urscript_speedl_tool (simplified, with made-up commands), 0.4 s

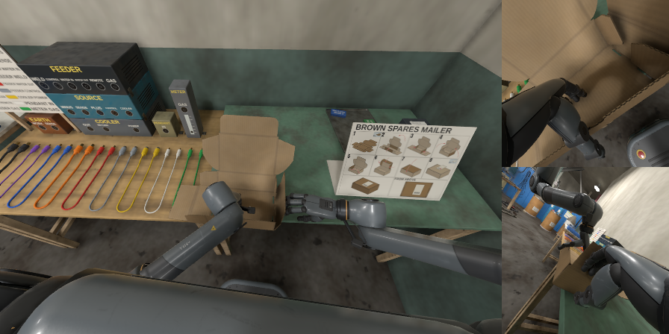R 151 597 247, -50 85 15, -82 -52 24, 45, tips 17 20 123, 27 80 125, 6 82 124, -16 88 121. L -63 648 267, -3 95 -30, -11 -30 -95, 96, tips 17 13 121, 29 -103 124, 6 -104 122, -18 -103 121. Base. Camera 1462, 0 80 61, 100 0 0

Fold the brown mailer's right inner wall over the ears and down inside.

right: speedl(in_tool([0.000, 0.083, 0.038, 0.03, 0.18, -0.27]), a=5)
right: rq_move(115)
right: set_thumb([0.000, 0.012, 0.000])
right: set_index([-0.001, -0.009, 0.000])
right: set_middle([0.000, -0.011, 0.000])
right: set_ring([0.001, -0.008, 0.000])
left: speedl(in_tool([0.000, 0.000, 0.000, 0.00, 0.00, 0.00]), a=5)
left: rq_move(0)
left: set_thumb([0.000, 0.004, 0.000])
left: set_index([0.000, -0.002, -0.003])
left: set_middle([0.000, 0.000, 0.000])
left: set_ring([0.000, 0.000, 0.000])
set_base([0.000, 0.000, 0.000])
